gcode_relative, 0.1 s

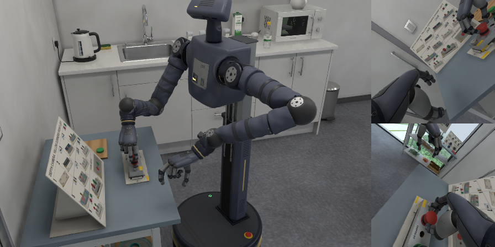R 479 38 84, 1 1 -100, 41 91 1, 27, tips 14 24 124, 24 66 125, 6 66 124, -10 43 56, -22 42 51. L 437 329 122, 34 10 -93, -89 36 -29, 66, tips 15 -6 125, 24 -87 125, 7 -87 125, -10 -40 66, -21 -39 59. Base. Camera 873 1213 897, -43 -77 -48, -87 50 -2

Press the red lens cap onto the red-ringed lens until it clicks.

T1 G91 G1 X0.0 Y0.0 Z3.9 A0.0 B0.0 C0.0 S11.7
T2 G91 G1 X0.0 Y0.0 Z0.0 A0.0 B0.0 C0.0 S65.8
